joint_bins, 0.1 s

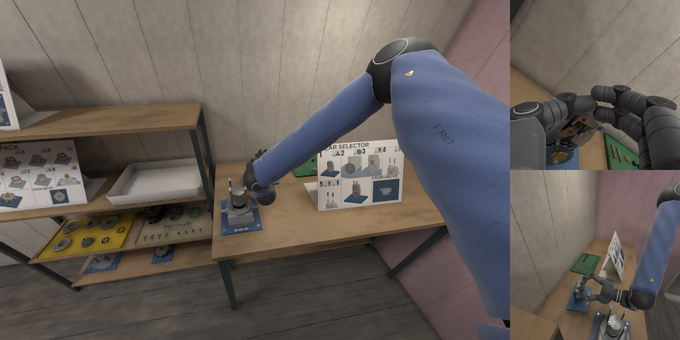R joints 110 -5 -132 113 -65 -86 -108, 813 194 994, 94 35 -1, 28 -72 64, 0, tips 0 -10 158, 15 4 159, -15 8 161. Torso joints 624. Base. Camera 139 22 1452, 76 21 -62, 27 -96 0

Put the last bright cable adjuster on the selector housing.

128 128 128 128 128 128 128 0 128 127 128 128 130 127 128 130 128 128 128 128 128
